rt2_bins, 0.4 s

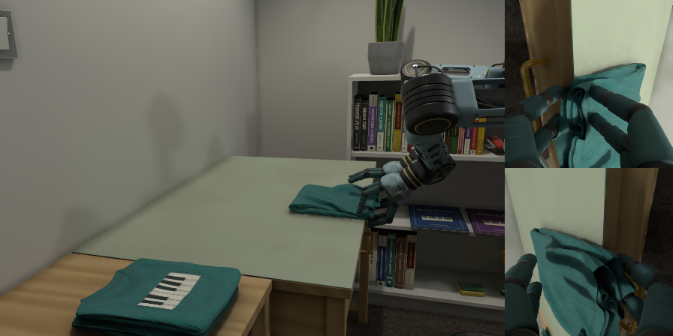R 461 -64 15, 77 1 -64, -64 0 -77, 86, tips 19 -66 131, 19 36 131, -19 36 131, -19 -66 131. L 461 67 15, 77 1 -64, 64 0 77, 28, tips 19 8 130, 19 -36 131, -19 -36 131, -19 8 131. Base. Camera 390 1172 413, 31 -92 -25, -95 -32 -3

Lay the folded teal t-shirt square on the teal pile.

0 128 128 128 128 128 128 133 128 156 131 128 128 128 128 128 128 128 142 132 128 128 128 128 128 128 194 128 128 128 128 128 128 128 128 128 128 128 128 128 128 128
